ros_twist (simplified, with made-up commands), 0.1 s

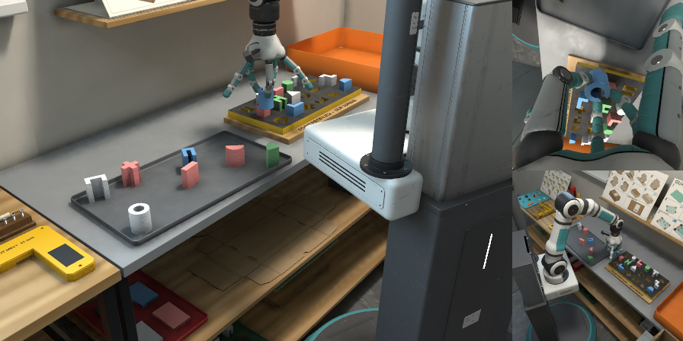R 497 119 917, -1 0 -100, 96 -30 -1, 40, tips 0 -27 147, 109 -35 133, 17 22 147, -17 23 147, -109 -36 132. Base. Camera -677 764 1410, 78 -41 -48, -47 -88 -2

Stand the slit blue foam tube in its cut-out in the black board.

twist: {linear: {x: 0.147, y: -0.227, z: 0.003}, angular: {x: 0.08, y: -0.06, z: 0.74}}
gripper: {position: 0.038}
thumb: {thumb_x: 0.000, thumb_y: 0.000, thumb_z: 0.000}
index: {index_x: 0.000, index_y: 0.000, index_z: 0.000}
middle: {middle_x: 0.000, middle_y: 0.000, middle_z: 0.000}
ring: {ring_x: 0.000, ring_y: 0.000, ring_z: 0.000}
little: {little_x: 0.000, little_y: 0.000, little_z: 0.000}
cmd_vel: {linear: {x: 0.000, y: 0.000}, angular: {z: 0.00}}
